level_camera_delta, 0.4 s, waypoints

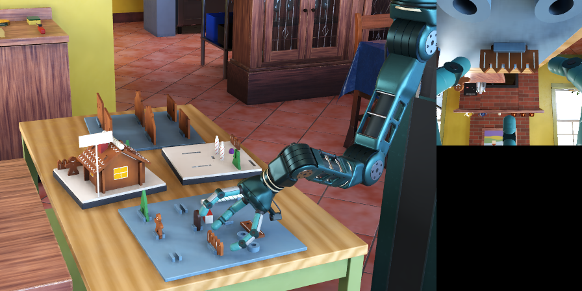R 18 715 1322, -74 59 -33, 8 -40 -91, 103, tips 0 -60 153, 52 30 152, -52 30 152. Base. Camera 783, 1 36 93, 100 -2 0

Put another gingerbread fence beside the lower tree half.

R482515492499500500501t500500500i500500500m500500500 B500500500
